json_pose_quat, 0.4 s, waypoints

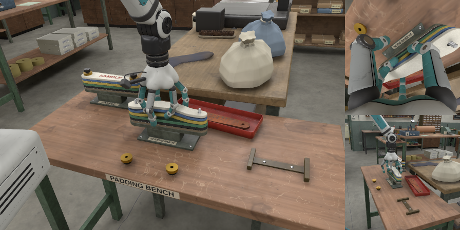R 549 -202 910, -1 1 -100, 97 -25 -1, 125, tips 0 -55 147, 30 -10 147, 45 62 147, -46 64 147, -17 -6 147. Base. Camera -136 -369 1333, 83 17 -53, 16 -99 -6
{"arm": {"position": [0.549, -0.202, 0.910], "rotation": [0.004, -0.791, -0.612, 0.001], "gripper": 0.125, "thumb": [0.000, -0.055, 0.147], "index": [0.030, -0.010, 0.147], "middle": [0.045, 0.062, 0.147], "ring": [-0.046, 0.064, 0.147], "little": [-0.017, -0.006, 0.147]}, "base": [0.000, 0.000, 0.000]}

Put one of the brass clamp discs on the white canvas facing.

{"arm": {"position": [0.549, -0.202, 0.931], "rotation": [0.005, -0.791, -0.612, 0.001], "index": [0.031, -0.010, 0.148], "ring": [-0.046, 0.063, 0.147]}}
